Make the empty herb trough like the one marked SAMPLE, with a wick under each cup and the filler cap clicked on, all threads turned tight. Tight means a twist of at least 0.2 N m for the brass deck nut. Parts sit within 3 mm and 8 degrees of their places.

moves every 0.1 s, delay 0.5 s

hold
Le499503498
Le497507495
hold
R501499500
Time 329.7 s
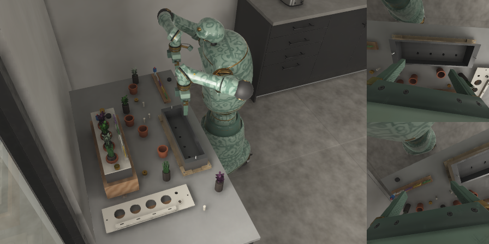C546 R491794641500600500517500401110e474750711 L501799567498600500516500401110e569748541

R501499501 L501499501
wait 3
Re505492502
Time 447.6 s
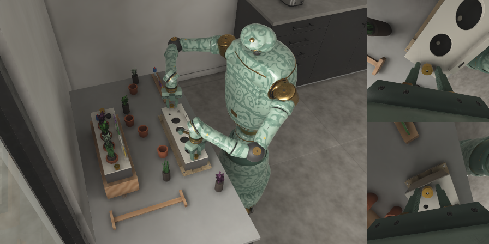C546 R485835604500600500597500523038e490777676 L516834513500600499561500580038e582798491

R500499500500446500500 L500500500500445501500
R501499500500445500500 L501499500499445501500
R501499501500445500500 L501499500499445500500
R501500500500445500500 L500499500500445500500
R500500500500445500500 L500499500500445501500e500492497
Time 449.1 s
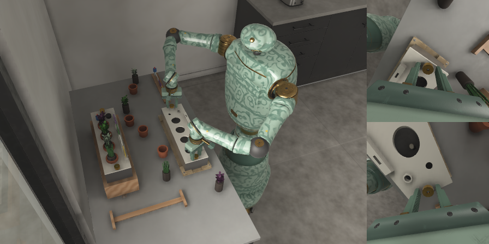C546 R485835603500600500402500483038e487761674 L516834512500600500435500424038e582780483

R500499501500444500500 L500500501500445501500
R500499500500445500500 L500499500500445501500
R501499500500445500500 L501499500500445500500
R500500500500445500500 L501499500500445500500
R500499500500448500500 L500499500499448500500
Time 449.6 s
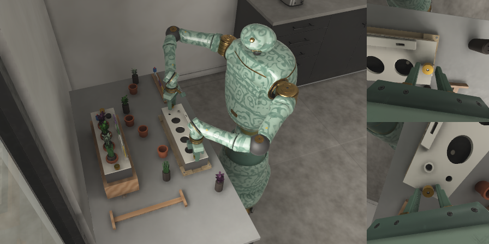C546 R485835603500600500464500407038e487756672 L516834512500600500532500405038e582774482

R501499500501468500500 L500499500499468501500
R501499501500492500462 L501500500500492501462
R500500501500522500500 L501499500501522500500
R500500500500544500500e500502502 L500499501501544499500
R500500500500553500500 L501500501500554499500
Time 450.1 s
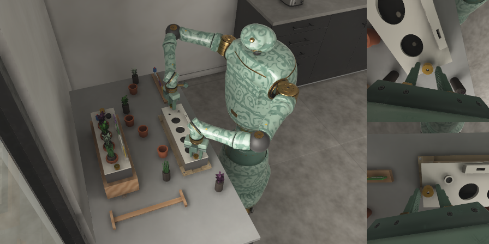C546 R485835603500600500561500421038e487752671 L516834512500600500598500478038e581769481

R500500500500556500500 L501500501500556499500
R500500501500556500500 L501500501501556499500
R500500501500555500500 L501500501501555499500
R500500501500554500500 L501500501501554499500
R500500501500555501500 L501500501501555499500e501514501
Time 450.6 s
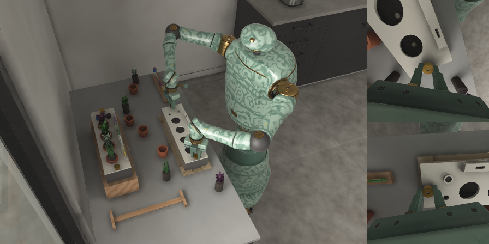C546 R485835603500600500541500409025e487752671 L516834512500600500590500456025e581769481

R500500502500555500500 L501499501500555499500
R500500502500556500500 L501499501500555499500
R500500502500555500500 L501499501501555499500
R500500502500555500500e500505500 L501499501501556499500
R501500502501556500500 L501499501501556499500
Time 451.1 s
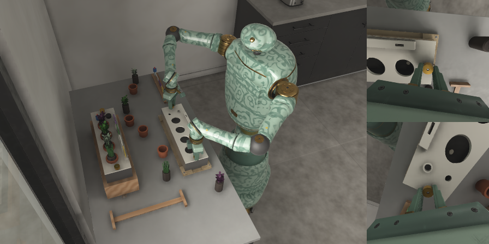C546 R485835603500600500443500418024e487756672 L516834512500600500508500400024e582774482

R501499502501555500500 L500499501501554499500
R501499502500555500500 L500499501501554499500
R501499502500555500500 L500499501501555499500
R501499502501555500500 L500499501501555500500
R502499502501555500500 L500499501501556500500e501513506
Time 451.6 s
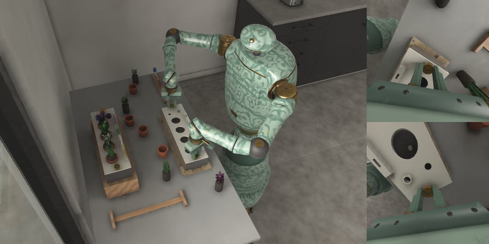C546 R485835603500600499400500507024e487761674 L516834512500600500418500442024e582781483

R502499502500555500500 L500499501500555500500
R502499502500556500500 L500499501500555500500
R502499502500555500500 L500499501501555499500
R502499501500555500500 L500499501501556499500
R502499501500554500500 L499499502501555500500e499514507
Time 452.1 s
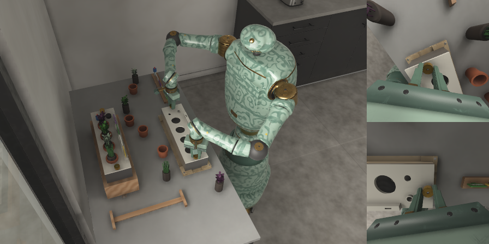C546 R484835603500600499454501589024e488766675 L516834512500600500408500539024e582786484

R502499501500555500500 L499499502501555500500
R502499501500556500500 L499499502501555500500
R501499501500555500500 L499499502501554500500
R501499501500555500500 L499499502501556500500e499514510
R501499500500551500500 L499499502501552500500
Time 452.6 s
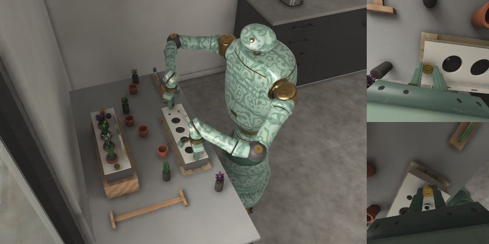C546 R484835603500600500552500585024e488771676 L516834512501600500486500599024e583792487

R501499500500532500500 L499499502501532500500
hold
L499499503501502500500
hold
R501499501500496500514 L499499503501496500514
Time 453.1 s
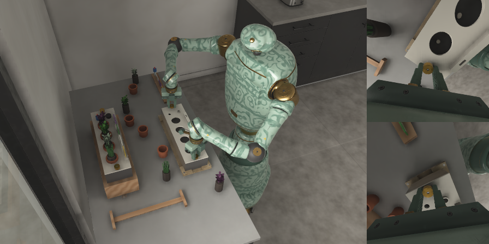C546 R485835603500600500600500499024e490777676 L516834512500600499578500563024e582799491

R501499501500477500500 L499499502501476500500
R500499500500456500500 L500499502500455500500
R500500500500445500500e497486499 L501499500500445501500e501489493
R501499500500443500500 L501499500500443501500
R501499500500445500500 L501499500500444501500
